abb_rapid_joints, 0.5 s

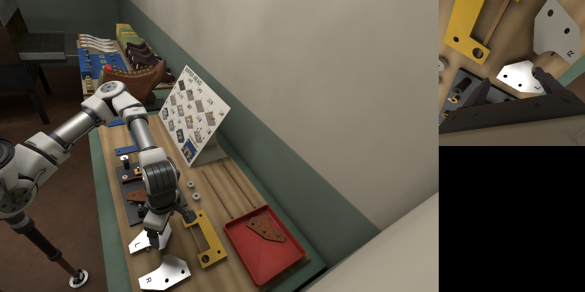R joints -44 105 82 128 73 87 -49, 580 -141 58, 0 0 -100, -58 -81 0, 95. Torso joints 570. Base. Camera 533 -443 649, 39 65 -65, 91 -40 15
MoveAbsJ [-44.0,105.2,81.8,128.1,73.2,86.7,-49.1], vmax, fine, tool0;
g_MoveTo 95.2;
Set_torso [570.4];
Set_base [0.0,0.0,0.0];

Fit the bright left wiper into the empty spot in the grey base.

MoveAbsJ [-44.4,104.6,82.2,129.4,73.7,86.2,-48.3], vmax, fine, tool0;
Set_base [0.1,0.0,0.0];
